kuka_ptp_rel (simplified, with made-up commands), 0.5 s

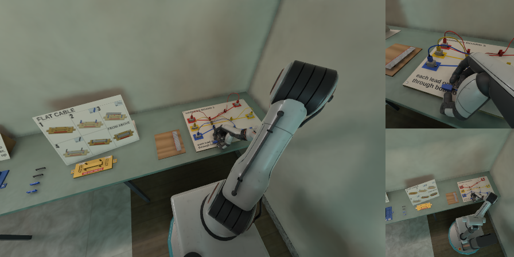R joints 51 32 128 -89 -59 89, 442 -149 811, 0 54 -84, 100 2 1, 15, tips 25 41 154, 25 92 156, 9 62 105, -14 57 94, -30 56 85. Torso joints 518. Base. Camera 13 134 1580, 59 -18 -78, -29 -96 0

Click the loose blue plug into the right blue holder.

PTP_REL {A1 -0.06, A2 0.37, A3 -0.22, A4 0.02, A5 -0.01, A6 0.02}
GRIP(7.8)
SET_thumb({thumb_x -0.4, thumb_y 5.0, thumb_z 0.1})
SET_index({index_x 0.3, index_y -4.7, index_z -0.2})
